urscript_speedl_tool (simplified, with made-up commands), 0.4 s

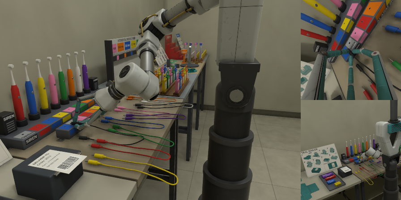R -273 344 791, -74 63 24, 60 78 -18, 10, tips 0 -13 198, 9 5 198, -9 5 198. Base. Camera 391, 0 31 95, 100 1 0

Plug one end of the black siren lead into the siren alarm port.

speedl(in_tool([0.001, -0.097, -0.096, -0.41, 0.00, 0.00]), a=5)
rq_move(255)
set_thumb([0.000, 0.000, 0.000])
set_index([-0.003, -0.003, -0.003])
set_middle([0.000, 0.000, 0.000])
set_base([0.000, 0.000, 0.000])
